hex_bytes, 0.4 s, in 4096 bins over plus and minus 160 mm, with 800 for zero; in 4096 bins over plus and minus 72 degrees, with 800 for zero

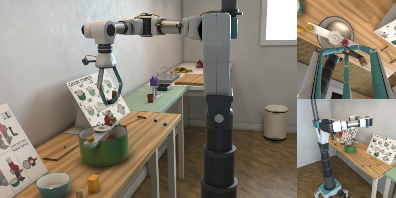R -184 319 1262, -3 100 1, 34 0 94, 23, tips 0 -14 198, 17 10 199, -18 10 199. Base. Camera 542, -1 24 97, 100 4 0

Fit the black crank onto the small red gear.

80A7DF8DF8008047D6F358008008007F08077F48078107FA800800800
